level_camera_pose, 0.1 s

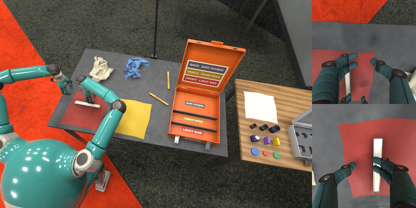R -422 1071 592, 0 100 0, -18 0 -98, 38, tips 0 -28 145, 12 27 146, -12 27 147. L -599 1049 646, 0 100 -1, 17 0 98, 31, tips 0 24 145, 12 -23 146, -12 -23 146. Base. Camera 1124, 4 89 46, 100 -5 0
R395768398500600500482500402038t500500500i500500500m500500500 L350762412500600499517500598031t500500500i500500500m500500500 B500500500

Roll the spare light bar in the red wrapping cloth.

R400768402500600500482500402038 L357765412500600500517500598031t500501500
